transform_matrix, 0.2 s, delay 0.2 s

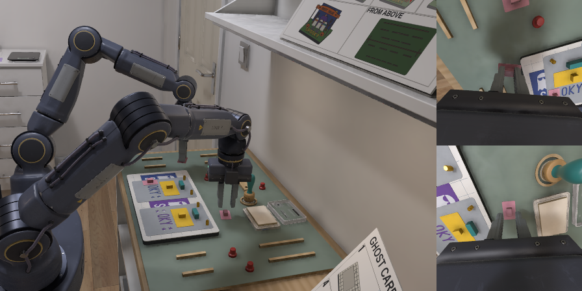R 551 -90 50, 0 0 -100, 98 -19 0, 23. L 499 195 62, 0 0 -100, -39 -92 0, 17. Base. Camera 185 -1009 626, 31 87 -39, 95 -31 7
right matrix: 0.195 0.981 -0.004 0.551 0.981 -0.195 0.001 -0.090 0.000 -0.004 -1.000 0.050; gripper: 0.023
left matrix: 0.923 -0.385 0.004 0.499 -0.385 -0.923 -0.001 0.195 0.004 0.000 -1.000 0.062; gripper: 0.017
base: 0.000 0.000 0.000

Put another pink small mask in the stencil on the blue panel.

left matrix: 0.555 -0.832 0.004 0.438 -0.832 -0.555 -0.001 0.105 0.002 -0.003 -1.000 0.067; gripper: 0.011
